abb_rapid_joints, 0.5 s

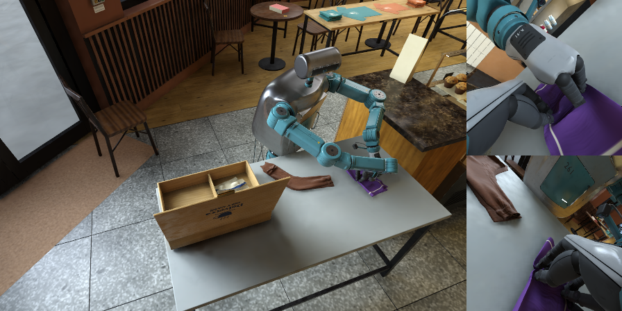R joints 88 5 -78 42 105 -102 -115, 535 -63 16, 1 0 -100, -90 43 0, 0, tips 15 36 125, 21 50 126, 3 50 125. L joints 92 22 -95 96 47 -60 60, 570 7 16, 0 0 -100, -90 44 0, 0, tips 15 -39 125, 21 -50 125, 4 -49 124. Torso joints 197. Base. Camera 680 -1220 1162, -48 53 -70, 75 66 -2
T_ROB_R: MoveAbsJ [88.2,4.9,-78.3,42.4,105.4,-102.4,-115.3], vmax, fine, tool0;
T_ROB_R: g_MoveTo 0.0;
T_ROB_R: Set_thumb [14.6,36.4,124.9];
T_ROB_R: Set_index [21.4,50.0,125.6];
T_ROB_R: Set_middle [3.1,49.9,125.0];
T_ROB_L: MoveAbsJ [91.8,21.8,-94.6,96.1,46.6,-60.4,60.2], vmax, fine, tool0;
T_ROB_L: g_MoveTo 0.0;
T_ROB_L: Set_thumb [15.2,-39.1,125.0];
T_ROB_L: Set_index [20.7,-49.5,125.4];
T_ROB_L: Set_middle [4.2,-49.2,124.5];
Set_torso [196.7];
Set_base [0.0,0.0,0.0];

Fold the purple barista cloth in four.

T_ROB_R: MoveAbsJ [88.3,5.0,-78.2,42.4,105.4,-102.7,-115.2], vmax, fine, tool0;
T_ROB_R: Set_thumb [17.7,64.7,114.0];
T_ROB_R: Set_index [19.4,33.0,117.6];
T_ROB_R: Set_middle [5.1,41.8,120.9];
T_ROB_L: MoveAbsJ [91.9,21.9,-94.5,96.3,46.8,-60.7,60.1], vmax, fine, tool0;
T_ROB_L: Set_thumb [17.8,-65.6,113.6];
T_ROB_L: Set_index [19.2,-32.6,117.7];
T_ROB_L: Set_middle [4.9,-42.3,121.0];
Set_base [0.1,0.1,0.0];
